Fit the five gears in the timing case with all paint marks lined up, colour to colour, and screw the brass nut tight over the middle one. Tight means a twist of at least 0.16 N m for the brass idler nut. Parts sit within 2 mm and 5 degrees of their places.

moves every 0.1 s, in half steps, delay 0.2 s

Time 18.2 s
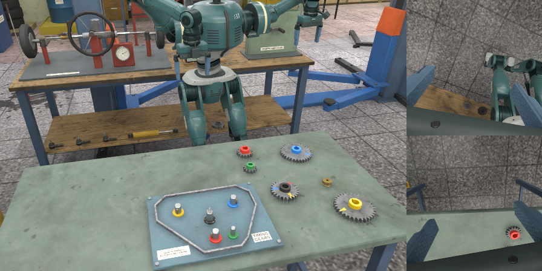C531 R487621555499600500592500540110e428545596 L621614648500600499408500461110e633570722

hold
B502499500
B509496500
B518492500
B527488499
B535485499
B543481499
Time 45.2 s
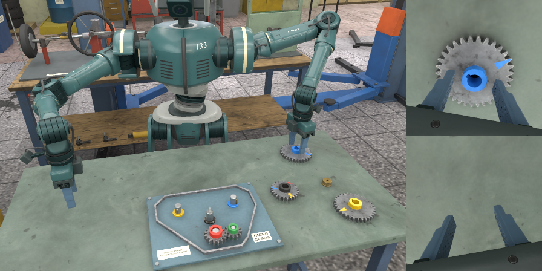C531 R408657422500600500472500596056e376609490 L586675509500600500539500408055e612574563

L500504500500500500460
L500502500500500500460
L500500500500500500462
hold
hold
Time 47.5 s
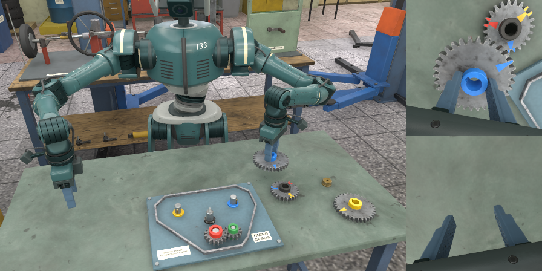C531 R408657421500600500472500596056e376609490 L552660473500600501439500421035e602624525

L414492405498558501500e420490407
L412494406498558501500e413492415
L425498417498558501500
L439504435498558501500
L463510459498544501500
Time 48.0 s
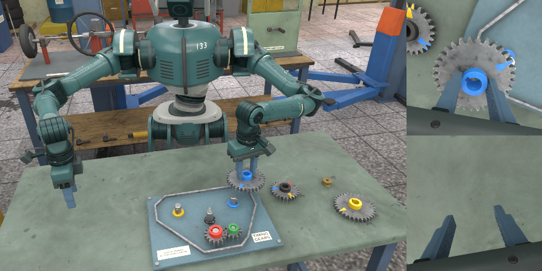C531 R408657421500600500472500596056e376609490 L529660448500600501407501464035e582620498

L480514479498528501500
L496508493498514501500
hold
L500492500
hold
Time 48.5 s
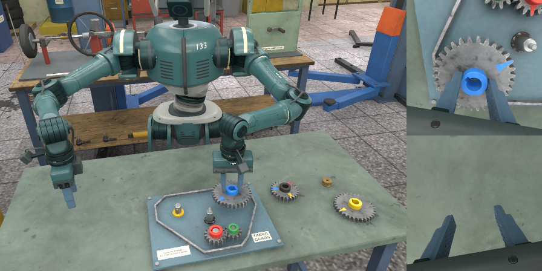C531 R408657421500600500472500596056e376609490 L519664438500600500400500499035e572619490

hold
L505494504500498500500
L506496508
L506498508500498500500
L504500503
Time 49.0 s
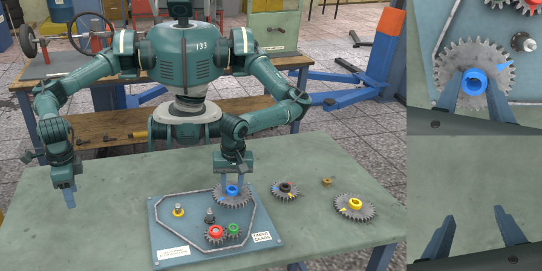C531 R408657421500600500472500596056e376609490 L520664438500600500400500498035e573619491

L501502502
L501502502
L499502503
L500504500
L498506501
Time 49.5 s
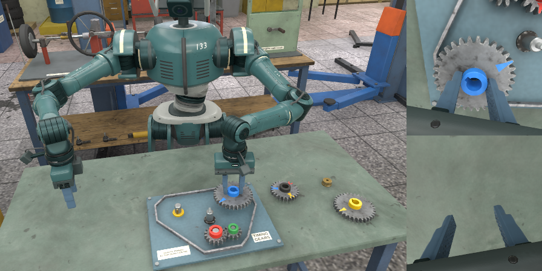C531 R408657421500600500472500596056e376609490 L520666439500600500400500497035e573620492

L498504501
L498502501
L498502501
L498502501
L498502501
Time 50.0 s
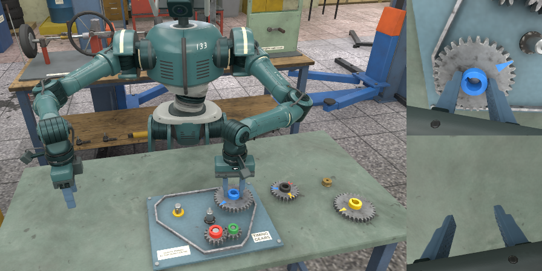C531 R408657421500600500472500596056e376609490 L521669439500600500400500497035e573621492

L498502501
L498504501
L498504501
L498504501
L498504501
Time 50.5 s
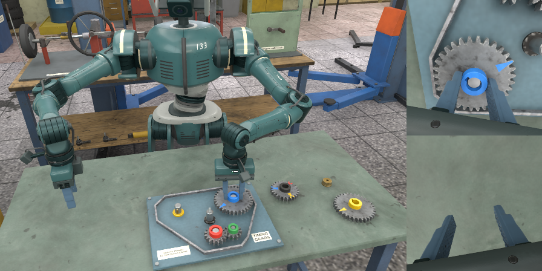C531 R408657421500600500472500596056e376609490 L521672439500600500400500497035e573622492

hold
hold
L498506501500500500512
L498498501
L501478502
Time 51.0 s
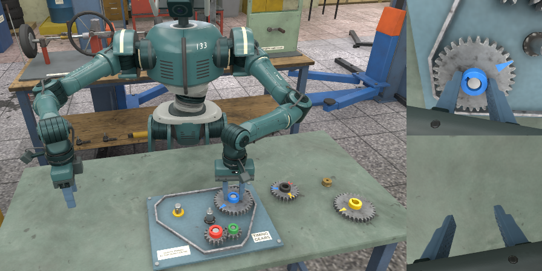C531 R408657422500600500472500596056e376609490 L520672439500600500400500497040e573622492

L510458502500496500509
L543452500500482500500
L579460499500466500500
L607476498501444502500
L623492499500426500500
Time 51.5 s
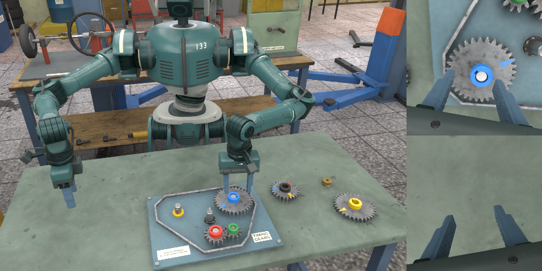C531 R407657422500600500472500596056e376609490 L526664439500600499401500489056e576619493

L628502499500418500500
L631504499500416500500
L628502499500418500500
L630502498499416498500
L628502499499418498500
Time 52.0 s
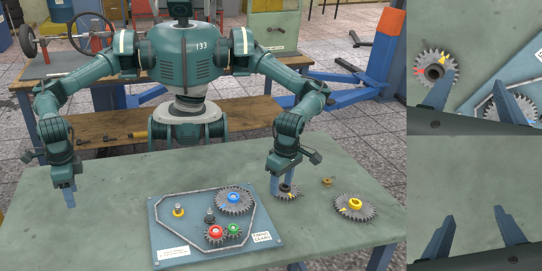C531 R408657422500600500472500596056e376609490 L559662438500600500431499427056e591617504

L630502498499416498500
L625502498500418500500
L625500498500418500500
L610500499499418498500
L589500498499422498500
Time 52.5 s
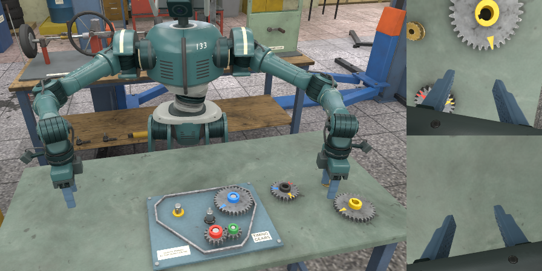C531 R408657422500600500472500596056e376609490 L597663437499600500509500400056e599614512

L563500499499438498500
L539500497499460498500
L517500498499482498500
hold
hold
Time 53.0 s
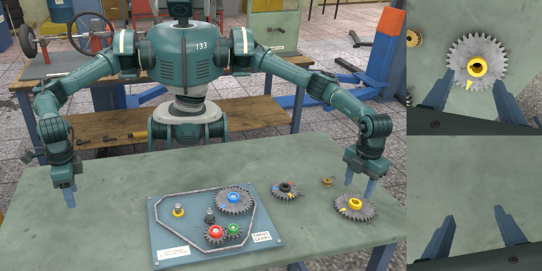C531 R408657422500600500472500596056e376609490 L612663437500600500554500416056e598612511

L502512499
L502524499500500500500
L501536497
L503542496
L502544499
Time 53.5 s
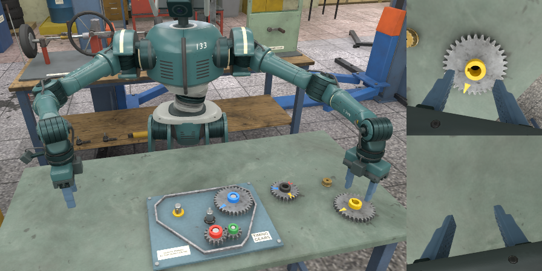C531 R408657422500600500472500596056e376609490 L612667436500600500555500417056e598614510

L500538500
L500526500
L500518500500500500460
L500510500500498500460
L500504500500500500460
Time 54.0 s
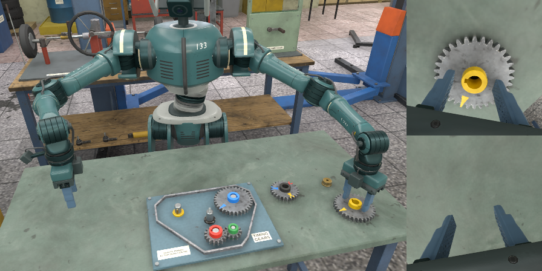C531 R408657422500600500472500596056e376609490 L612676436500600500555500417056e596617510

L500500500500500500460
L500500500500500500465
hold
hold
hold
hold
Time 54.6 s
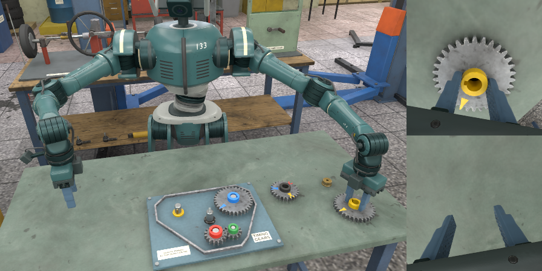C531 R408657422500600500472500596056e376609490 L612677436500600500555500417035e596617510

L500480500500488500500
L497456499500476500500
L487418496497462499500e509482504
L466394495497452499500
L427416495497446499500
L395458494500446500500
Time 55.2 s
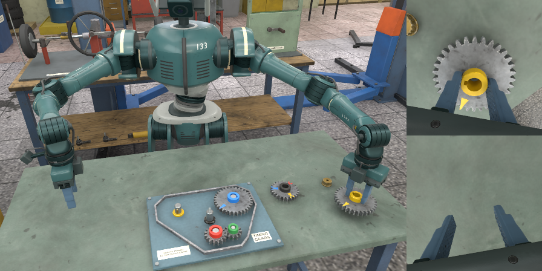C531 R408657421500600500472500596056e376609490 L611667436500600500572500431035e597615510

L375486493500446500500
L371490491498444501500
L372492493498446501500
L372492493500446500500
L374492492500446500500
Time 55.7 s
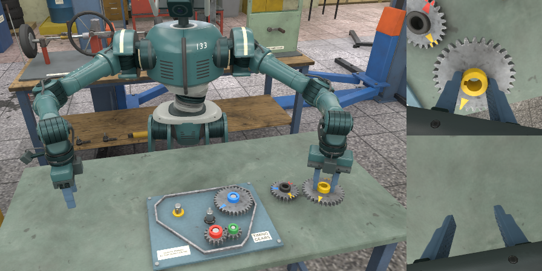C531 R408657421500600500472500596056e376609490 L582659435500600500597500475035e595617508

L372492493498444501500
L376492492498444501500e452506460
L375492493500446500500e450490456
L376492492500446500500e443490455
L372492493498444501500e437492456
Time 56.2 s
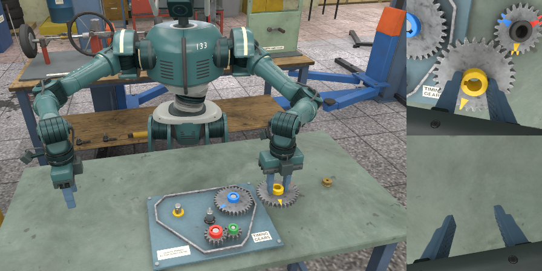C531 R408657421500600500472500596056e376609490 L545659433501600500596499530035e581621497

L376492492498444501500e430492457
L374490492498444501500e421490458
L376490492500446500500
L375492493500446500500
L375492493498444501500
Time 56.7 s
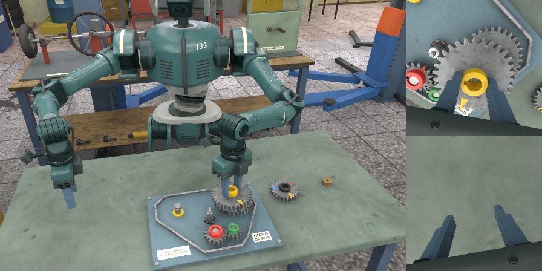C531 R408657421500600500472500596056e376609490 L512659431500600501569499573035e560619486

L379494493498444501500
L395500494498446501500
L419506495498448501500
L451514496498460501500
L478516498500474500500
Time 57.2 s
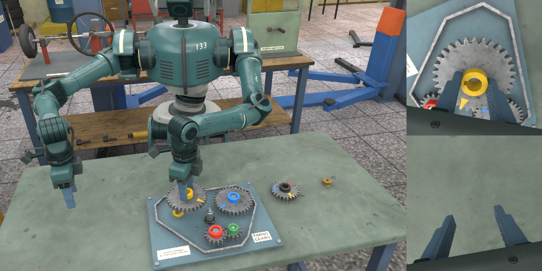C531 R407657421500600500472500596056e376609490 L484660429500600501529499596035e539618482

L496510500500486500500
hold
hold
hold
hold
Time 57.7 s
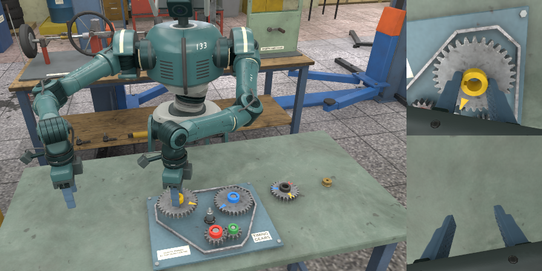C531 R408657421500600500472500596056e376609490 L480664429500600500512500599035e532619482

hold
L499492503
hold
L501492502
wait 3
L499494503
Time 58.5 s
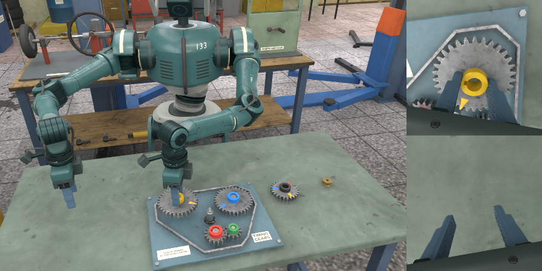C531 R408657421500600500472500596056e376609490 L480664429500600500512500599035e532619482

L498496505
L497500506
L497502504
L499504503
L501502502
L501502502
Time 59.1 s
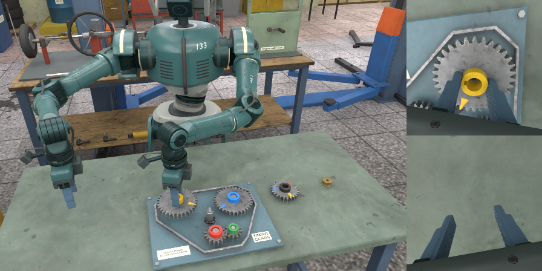C531 R407657421500600500472500596056e376609490 L479666430500600500512500599035e532620483

L500504500
L499506503
L499506503
L499502503
L499502503
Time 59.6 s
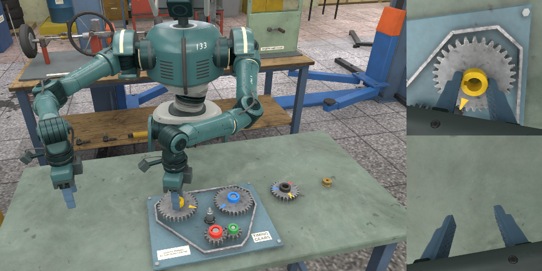C531 R407657421500600500472500596056e376609490 L479668430500600500512500599035e532621483

L499502503
L499504503
L499502503
L499502503
L499502503
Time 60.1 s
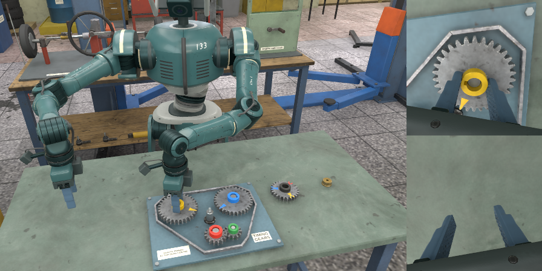C531 R407657421500600500472500596056e376609490 L479671430500600500512500599035e532623483

L499504503
L497504504
hold
hold
L499504503500500500511
L499496503
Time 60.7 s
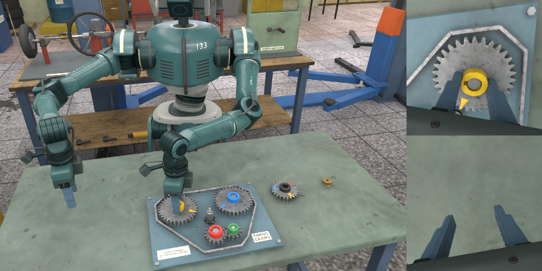C531 R408657422500600500472500596056e376609490 L480672430500600500512500599035e532623483

L501478502
L508460503502500499509
L538454512
L573458523
L602474530
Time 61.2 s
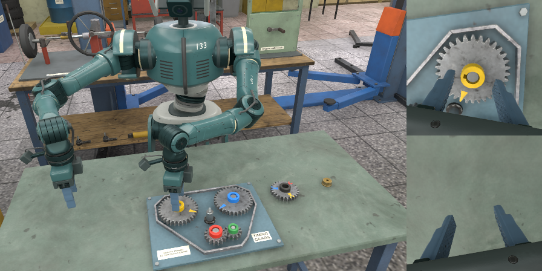C531 R407657422500600500472500596056e376609490 L482665431500600501512500599055e536621483

L612494536e618508522
L617504538e627492531
L622504540e622490540
L622504540
L622506540
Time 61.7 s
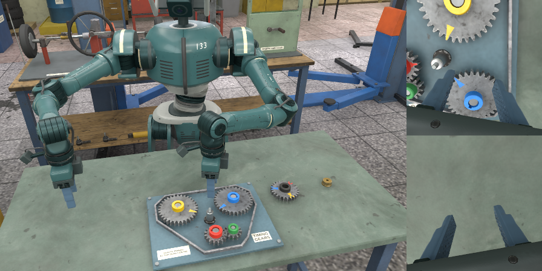C531 R407657422500600500472500596056e376609490 L508662438500600499512501599055e560622487

L620504539
L620504539
L620502539502500499500
L616502536
L600502531
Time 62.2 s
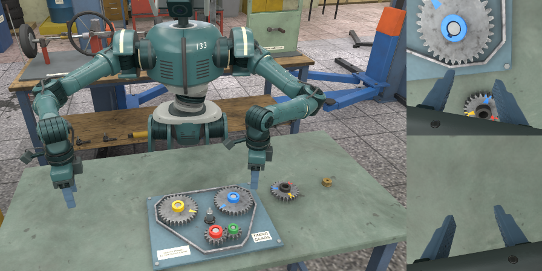C531 R407657422500600500472500596056e376609490 L540663448500600500512501599055e587621502

L582504527
L557508518502500499500
L535510511
hold
L505502502
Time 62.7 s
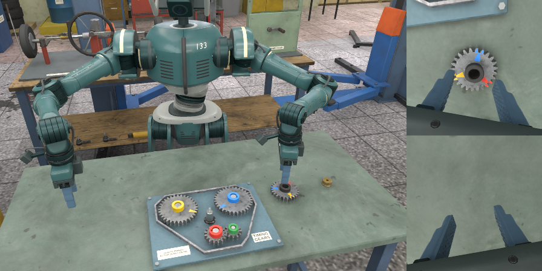C531 R408657422500600500472500596056e376609490 L563664455500600500512500599055e602617519

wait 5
L499500498
hold
hold
hold
L501510502
L503522501
L504534500
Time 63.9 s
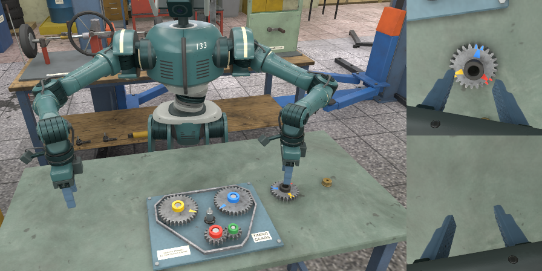C531 R408657422500600500472500596056e376609490 L563664455500600500512500599055e602617519

L502538499
L500536500
L500532500
L500526500
L500516500
